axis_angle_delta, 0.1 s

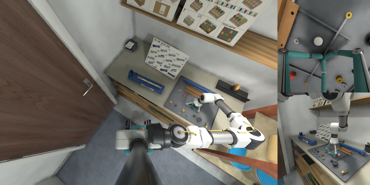R 300 -570 -12, 0 0 -100, -81 59 0, 2, tips 0 -10 167, 6 3 167, -6 3 167. Base. Camera 41 -14 1103, 36 0 -93, -3 -100 -1

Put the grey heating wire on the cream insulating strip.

position: 0.0 0.0 0.2; gripper: 0.0; thumb: 0.0 0.3 -0.1; index: -0.4 -0.2 -0.2; middle: 0.3 -0.2 -0.2
base: 0.0 0.0 0.0
